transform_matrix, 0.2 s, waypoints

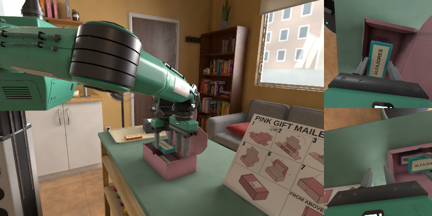R 602 -170 145, -2 -1 -100, -43 90 -1, 34. L 552 -5 103, -1 1 -100, 90 43 0, 57. Base. Camera 476 -792 436, 8 98 -21, 100 -8 1
right matrix: -0.904 -0.427 -0.016 0.602 -0.427 0.904 -0.015 -0.170 0.020 -0.007 -1.000 0.145; gripper: 0.034
left matrix: -0.430 0.903 -0.009 0.552 0.903 0.430 0.010 -0.005 0.012 -0.004 -1.000 0.103; gripper: 0.057
base: 0.000 0.000 0.000

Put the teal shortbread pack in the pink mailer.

right matrix: -0.904 -0.427 -0.016 0.601 -0.427 0.904 -0.015 -0.169 0.021 -0.007 -1.000 0.145
left matrix: -0.428 0.904 -0.001 0.558 0.904 0.428 0.003 -0.007 0.003 0.001 -1.000 0.054; gripper: 0.053
